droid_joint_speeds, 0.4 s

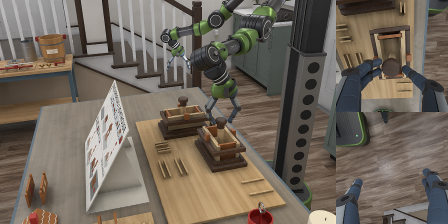R joints 18 37 40 -13 -116 -19, 569 -398 -15, 0 0 -100, 100 0 0, 126, tips 0 -75 146, 12 74 147, -12 74 147. L joints 48 57 34 -30 -115 -54, 478 723 163, 4 0 -100, -100 -1 -4, 43, tips 0 30 145, 12 -30 147, -12 -30 146. Torso joints 813. Base. Camera 680 1739 699, -1 -90 -44, -100 3 -4

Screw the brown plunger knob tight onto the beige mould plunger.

[0.00, 0.00, 0.00, 0.00, 0.00, 0.00, 0.00, 0.000, 0.000, 0.000, 0.000, 0.000, 0.000, 0.000, 0.000, 0.000, -0.02, -0.12, 0.25, -0.13, 0.06, -0.35, 0.74, 0.000, -0.010, 0.000, 0.000, 0.013, 0.000, 0.000, 0.009, 0.000, 0.000, 0.000, 0.000, 0.000]
